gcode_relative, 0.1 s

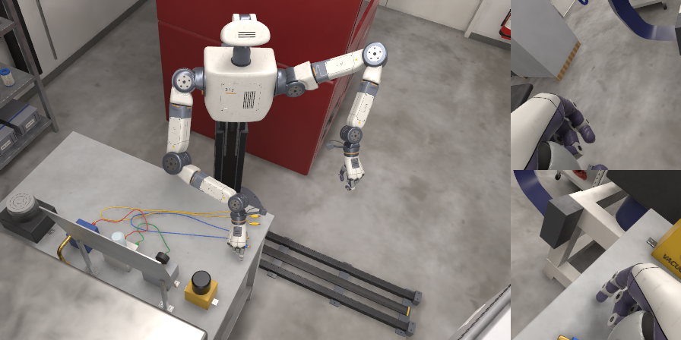R 589 9 16, 4 17 -98, 97 -23 0, 47, tips 15 4 124, 15 90 125, 7 43 74, -10 40 66, -22 39 60. L 417 435 232, 3 -9 -100, -96 -27 0, 14, tips 18 -27 107, 17 -68 108, 7 -44 75, -10 -40 66, -22 -39 60. Base. Camera 1475 -183 1681, -61 13 -78, 9 99 9

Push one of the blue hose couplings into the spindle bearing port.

T1 G91 G1 X0.0 Y0.1 Z-1.1 A0.0 B0.0 C0.0 S45.9
T1 M100 (thumb) 0.0 1.6 -2.5
T1 M100 (index) 0.0 -2.5 -4.0
T2 G91 G1 X0.0 Y0.0 Z0.0 A0.0 B0.0 C0.0 S13.6
